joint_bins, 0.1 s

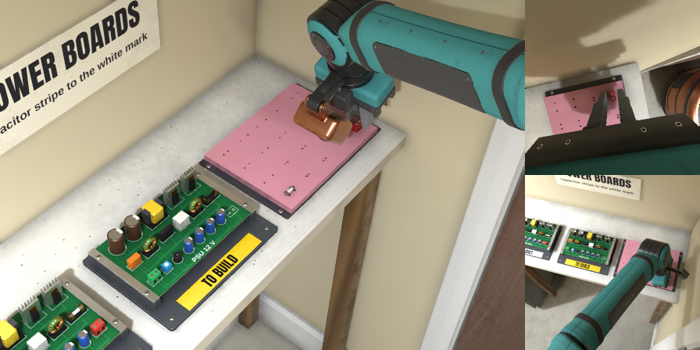R joints 13 9 103 -21 63 -102, 722 -219 32, 5 -33 -94, -99 -14 0, 19. Camera 173 539 873, 48 -48 -73, -68 -73 3

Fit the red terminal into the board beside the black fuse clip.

128 128 129 128 127 129 43
